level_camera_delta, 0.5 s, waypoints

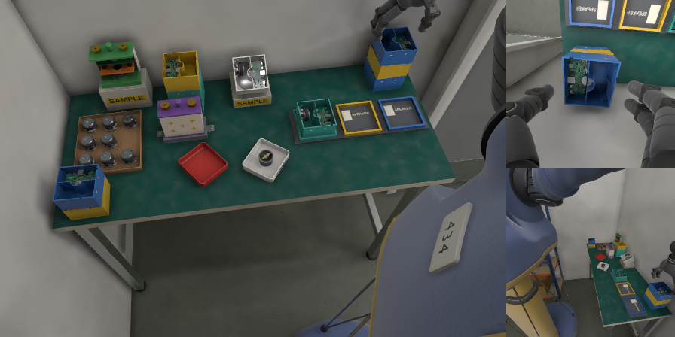R 411 775 940, -2 99 15, -99 0 -14, 112, tips 0 -68 177, 15 66 178, -15 67 178. Base. Camera 980, -1 85 52, 100 1 0

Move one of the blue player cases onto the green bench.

R505505503501504501501t500499500i500500500m500500500 B500500500
